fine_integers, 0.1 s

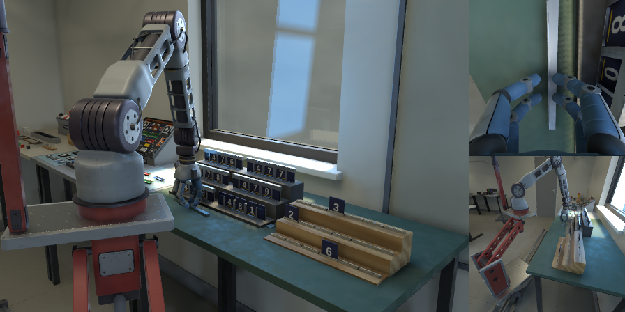R 655 -265 26, 0 0 -100, 34 -94 0, 18, tips 19 -18 147, 18 17 146, -18 17 146, -18 -17 147. Base. Camera -746 -1 516, 93 -29 -22, -30 -95 0
65463,-26530,2593,-30921,-5429,-29,1818,1855,-1759,14669,1842,1660,14638,-1842,1684,14636,-1842,-1739,14660,0,0,0

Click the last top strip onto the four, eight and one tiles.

65549,-26886,2390,-30912,-5440,-40,1962,1855,-1711,14653,1842,1786,14669,-1842,1720,14716,-1842,-1773,14671,3,-2,-1
